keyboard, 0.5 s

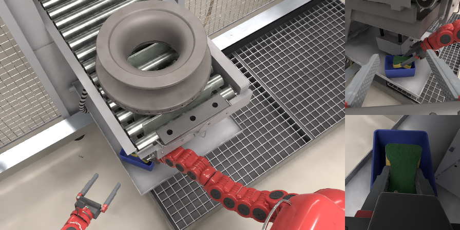R -156 1498 609, -64 68 36, 46 -4 89, 40. L -254 1234 387, 39 32 86, 92 -5 -40, 80. Camera 1868, -1 88 47, 100 1 0

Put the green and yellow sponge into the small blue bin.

R> d5 f41 w6 q5 l3 x2
